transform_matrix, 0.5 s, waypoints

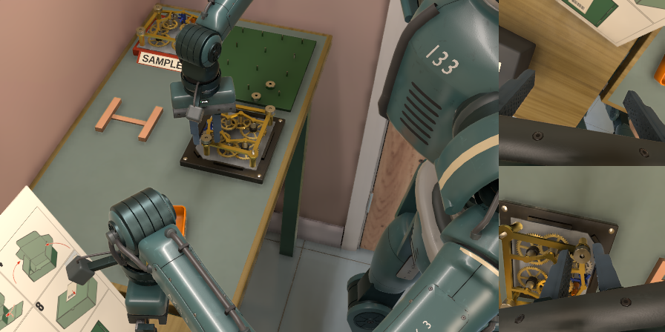R 423 -219 65, -3 0 -100, 98 17 -3, 28. L 456 205 137, 0 0 -100, 0 -100 0, 110. Base. Camera 331 665 940, 1 -68 -73, -100 -3 1
right matrix: -0.172 0.985 -0.028 0.423 0.985 0.172 0.002 -0.219 0.006 -0.028 -1.000 0.065; gripper: 0.028
left matrix: 1.000 0.000 0.000 0.456 0.000 -1.000 0.000 0.205 0.000 0.000 -1.000 0.137; gripper: 0.110
base: 0.000 0.000 0.000

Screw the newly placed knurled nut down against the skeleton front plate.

right matrix: -0.968 0.249 -0.031 0.424 0.249 0.968 -0.004 -0.219 0.029 -0.012 -1.000 0.066
